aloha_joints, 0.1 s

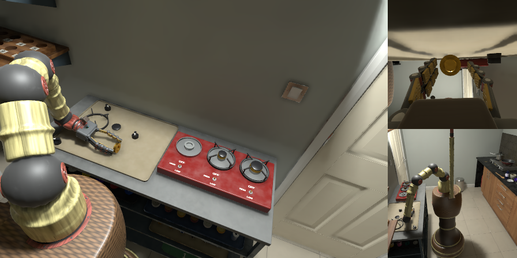R joints -40 49 47 63 -48 85 -16, 481 109 37, 1 -95 -32, 100 1 0, 73. Torso joints 304. Base. Camera -166 -377 912, 72 11 -68, 28 -95 14
[-0.692, 0.852, 0.819, 1.096, -0.829, 1.490, -0.279, 0.55, 0.304, 0.000, 0.000, 0.000]

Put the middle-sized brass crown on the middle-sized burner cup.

[-0.666, 0.711, 0.853, 1.186, -0.801, 1.342, -0.301, 0.55, 0.304, 0.000, 0.000, 0.000]
